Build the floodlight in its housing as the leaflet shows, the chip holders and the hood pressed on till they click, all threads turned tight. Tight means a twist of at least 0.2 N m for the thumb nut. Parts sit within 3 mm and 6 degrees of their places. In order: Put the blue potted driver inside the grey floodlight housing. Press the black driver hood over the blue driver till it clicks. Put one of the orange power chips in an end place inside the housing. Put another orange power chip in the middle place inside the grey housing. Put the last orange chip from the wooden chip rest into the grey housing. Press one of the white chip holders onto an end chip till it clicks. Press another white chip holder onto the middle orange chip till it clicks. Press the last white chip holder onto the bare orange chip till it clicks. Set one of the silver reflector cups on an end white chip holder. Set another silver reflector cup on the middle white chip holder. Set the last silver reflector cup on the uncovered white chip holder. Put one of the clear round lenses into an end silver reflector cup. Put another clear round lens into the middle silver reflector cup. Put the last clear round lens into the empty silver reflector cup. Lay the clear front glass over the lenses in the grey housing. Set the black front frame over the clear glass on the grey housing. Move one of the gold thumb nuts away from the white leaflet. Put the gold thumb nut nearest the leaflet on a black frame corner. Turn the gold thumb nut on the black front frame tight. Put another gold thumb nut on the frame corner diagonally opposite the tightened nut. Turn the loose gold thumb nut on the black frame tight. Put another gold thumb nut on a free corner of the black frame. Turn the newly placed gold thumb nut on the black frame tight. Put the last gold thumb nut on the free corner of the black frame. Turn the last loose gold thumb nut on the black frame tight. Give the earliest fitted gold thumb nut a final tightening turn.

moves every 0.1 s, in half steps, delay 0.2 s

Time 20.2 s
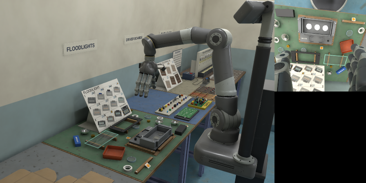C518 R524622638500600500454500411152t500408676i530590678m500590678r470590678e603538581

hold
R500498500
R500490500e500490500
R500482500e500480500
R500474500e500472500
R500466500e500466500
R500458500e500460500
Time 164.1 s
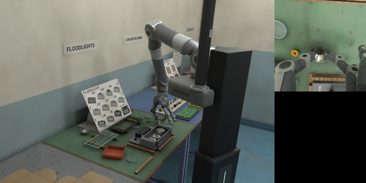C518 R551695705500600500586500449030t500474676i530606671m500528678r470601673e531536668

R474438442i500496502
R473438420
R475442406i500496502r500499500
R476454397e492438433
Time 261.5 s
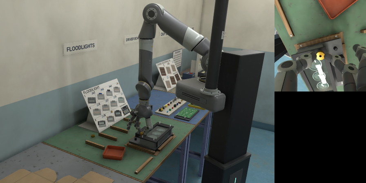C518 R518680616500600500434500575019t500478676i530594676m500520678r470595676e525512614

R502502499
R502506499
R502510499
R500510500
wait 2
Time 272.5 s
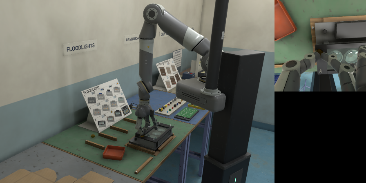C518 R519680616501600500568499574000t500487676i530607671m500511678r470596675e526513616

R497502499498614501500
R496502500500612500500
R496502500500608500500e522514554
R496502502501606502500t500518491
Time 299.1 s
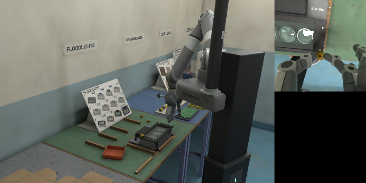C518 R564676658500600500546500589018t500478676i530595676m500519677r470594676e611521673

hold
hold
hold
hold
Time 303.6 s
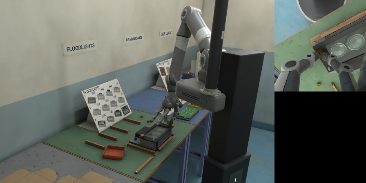C518 R563680658500600501408500461002t500485676i530619662m500511679r470620661e585515668

R502502499501610502500i500498502r500492505e553520516
R501502497499608503500r500492505e552520514
R499502498499606503500i500501499r500492505e545520513
R498502496498604501500r500492505e540520511
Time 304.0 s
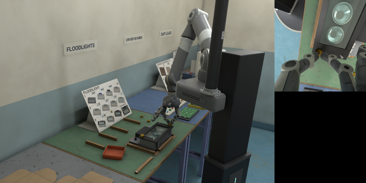C518 R564680659501600501410500543002t500485676i530607671m500510679r470611667e596518672

R497502497501602502500i500497502r500492505
R497502497501602502500i500496502r500492504e536520508
R497502497499600503500
R495502498499600503500e534518507
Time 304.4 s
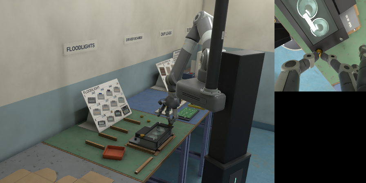C518 R565680659501600501467500594002t500485676i530607670m500510679r470602673e604522674

R495502498501600502500i500496502r500497501
R493502499501598502500e529520507
R495502498501598502500i500495502
R496502500501598502500e526518504
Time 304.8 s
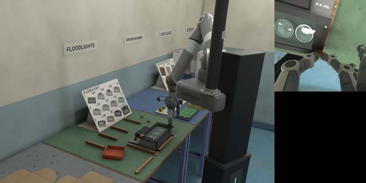C518 R565680659501600500541500591002t500485676i530603673m500511679r470596676e611525675

R496502500501598502500i500497501e539528504
R494502501501598502500i500496502e539530504
R495502502501598502500e528524503
R495502502501598502500e521518502
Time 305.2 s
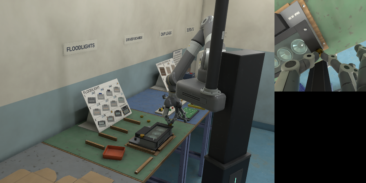C518 R565680658501600500592499539002t500485676i530598675m500511679r470594676e617529676

R495502504501598502500e522516501
R495502504501598502500e518518501
R497502503502600499500e514516502
R498502505502600499500
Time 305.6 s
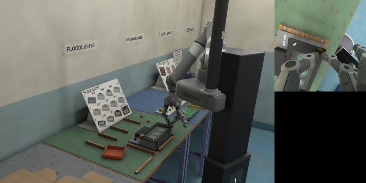C518 R565680657500600500594500467002t500486676i530595677m500511679r470594676e622533676

R498502505501598502500e520516500
R500502504501598502500e529522500
R500502504503598501500t500514494i500507497m500477488r500507497e533528501
R500502504502598499500t500503497i500517491m500493495r500517491e526524499
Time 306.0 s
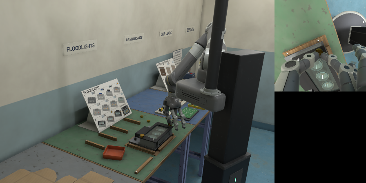C518 R564680657501600500547500412002t500485676i530595677m500511679r470594676e625536676

R502502504500574500500t500495500i500522486m500506499r500526484
R503502503500534500500t500494500i500518488m500508499
Rt500492501i500514490m500509500r500515488
Rt500493501i500511492m500506501r500508493
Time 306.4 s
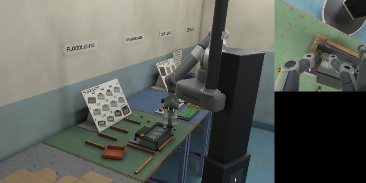C518 R564680657500600500482500402003t500485675i530608670m500511678r470609669e630540676

Rt500497501m500502501
R500500500500472500500e468472501
R500500500500430500500t500501500m500499500e412430500
R500500500500406500500e379410493
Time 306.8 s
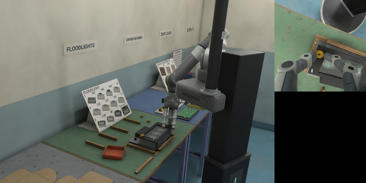C518 R564680657500600500478500402018t500478676i530624658m500520678r470624657e630540676

R500498500500402500500
R501498502500402500500
R505498502499402498500
R503500503499402498500e466480493
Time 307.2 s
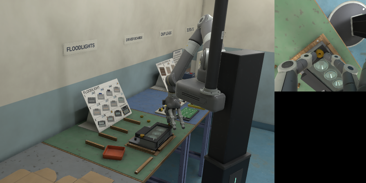C518 R564680657500600501540501408017t500479676i530624658m500519678r470625657e611526675

R498500501500402500500
R501500502500400500500e465484491
R503500501499398498500
R499500503499400498500e458482490
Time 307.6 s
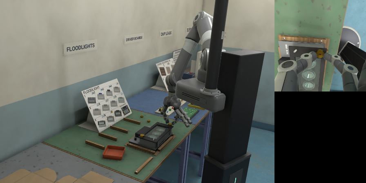C518 R564680658500600501592500460017t500479676i530624658m500519678r470625657e603522673

R497500503500400500500
R501500502500394500500
R501498502499390498500
R498498501499388498500e437482478
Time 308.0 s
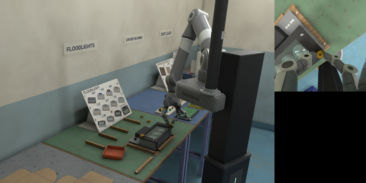C518 R564680658500600501593500536017t500479676i530624658m500519678r470625657e594518671

R496500502500386500500
R500500500500384500500
R500500500499382498500
R497500499499384498500
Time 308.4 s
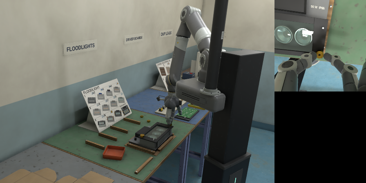C518 R564680658500600501533500594017t500479676i530624658m500519678r470625657e582514667

R496500500500386500500t500503500m500497500
R497500499500384500500t500506500m500495500
R499500498499384498500m500495500
R499500498501384497500t500506500m500495500
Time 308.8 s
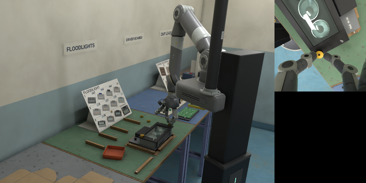C518 R563680658500600500447500585016t500479676i530624658m500518678r470625657e571513662

R499500498502388499500t500506500m500495500
R500500500500426500500t500506500m500495500
R501502502500472500500t500505500m500495500
Rt500503499m500496498
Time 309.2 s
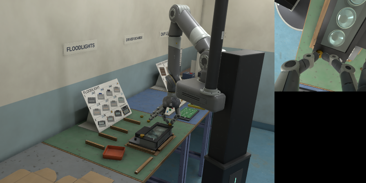C518 R563680658500600501401500512004t500485676i530624658m500513678r470625657e565512659

R498502501500506500500t500509495i500498501m500485493r500495504
R499504503500544500500t500516492i500494505m500475487r500493506
R499502503500590500500t500519490i500491507m500470484r500493506
R501502502501614502500i500492506m500471484r500492506e530504517
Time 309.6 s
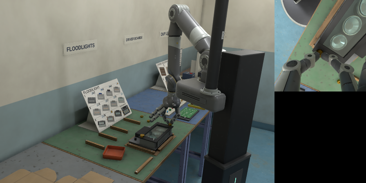C518 R564680658500600500400500499002t500487677i530623659m500512679r470624657e564512658

R501502502501618502500i500495504r500492506
R501502502501618502500i500498501r500492506
R501502502500620500500r500492505e539506520
R500502500500620500500i500500499r500492505
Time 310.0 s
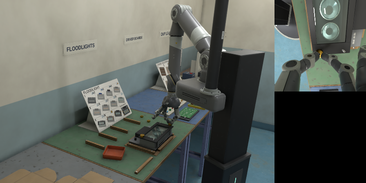C518 R564680658500600500428500569002t500486676i530609670m500512679r470615665e568512661

R502502499501618502500i500502499r500492505
R502502499501618502500r500492505
R500502500501618502500r500492504
R499502498500618500500
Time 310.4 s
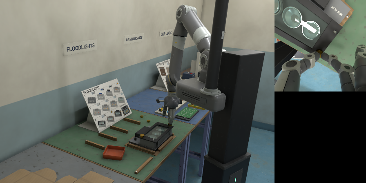C518 R564680659501600500509500600002t500487676i530604673m500512679r470606671e577513665

R499502498500616500500r500495502
R499502498501610502500r500496502e567524523
R499502498501606502500
R497502499501604502500e553524516
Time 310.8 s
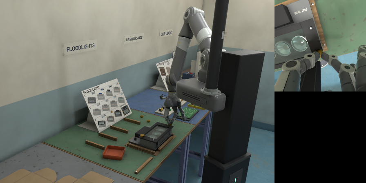C518 R565680658501600500583499556002t500487676i530607671m500512679r470597675e589516670

R497502499500602500500
R497502499501602502500e544522511
R497502499501602502500
R497502499499600503500e539522509
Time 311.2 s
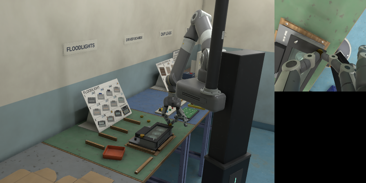C518 R565680658501600500598499481002t500487676i530607671m500512679r470595676e600520673

R496502502501598502500
R496502502501598502500e534522507
R496502502501600502500t500518491i500502499m500472485r500502499
R496502502501600502500t500510495i500505496m500483491r500512494e546530506
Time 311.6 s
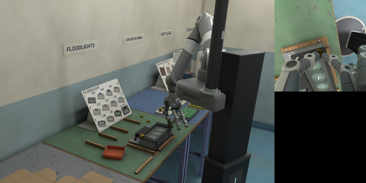C518 R565680657501600500558500419002t500487676i530607671m500512679r470594677e608524675

R496502502501594502500t500498498i500509493m500498497r500517491e558538507
R498502501501562502500t500493500i500516487m500506500r500521487e544530505
Rt500492500m500507500r500517488
Rt500491501m500508501r500514489
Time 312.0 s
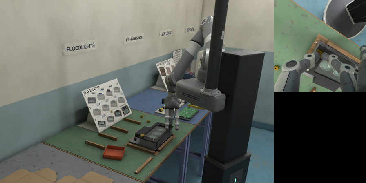C518 R564680657501600500489500401003t500486676i530611668m500512678r470604672e616530676

R500500500m500504501r500510492
R500500500500496500500t500498500m500501500
R500500500500462500500t500501500i500501499m500499500e463476497
R500500500500424500500
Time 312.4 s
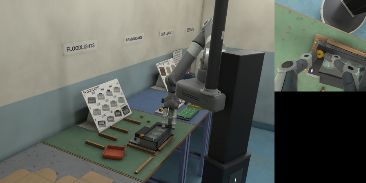C518 R564681657500600500479500402018t500478676i530624658m500519678r470622659e619532676

R500500500500406500500
R503500501500402500500e472482495
R503500501499404498500e474484496
R501500502499404498500
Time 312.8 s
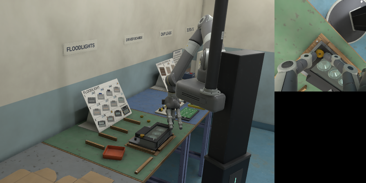C518 R564681657500600501526501403017t500479676i530624657m500519678r470625657e611527675

R500500500500402500500
R500498500500400500500e471482493
R501498502500400500500
R502500504499400498500e461482491
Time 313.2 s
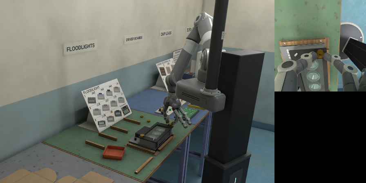C518 R564681658500600501585500447016t500479676i530625657m500519678r470625657e605523674

R499500503499398498500
R498500501500398500500
R500500500500394500500e450482485
R501500502499390498500e444482483
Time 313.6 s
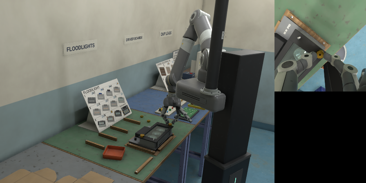C518 R564681658500600501598499521016t500479676i530625657m500519678r470625657e596519672

R498500501499388498500
R496500502499384498500
R498498501499384498500
R498498501500384500500
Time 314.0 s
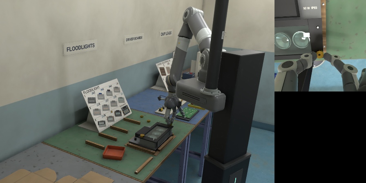C518 R564681658500600501549500587016t500479676i530625657m500519678r470625657e585515668

R498500501500384500500
R500500500499384498500t500504500m500495500
R497500499499384498500t500505500
R497500497500386500500m500495500
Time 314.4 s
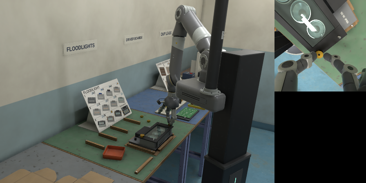C518 R564681659500600500463500593016t500479676i530625657m500519678r470625657e573513663

R499500498500384500500t500505500m500494500
R502502499500392500500t500505500m500494500
R499502498500434500500t500504500m500494500
Rt500502500m500495499
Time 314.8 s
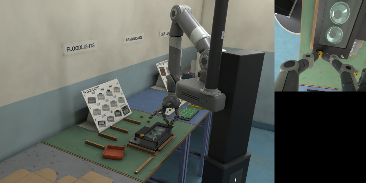C518 R563680658500600500404500528006t500484676i530625657m500513678r470625657e566512660

Rt500506497i500497502m500489495r500498502
R502504499500510500500t500513494i500494505m500479489r500494505
R500502500500552500500t500519491i500493506m500471484r500492506
R501502502500598500500i500492506r500492506e518504512
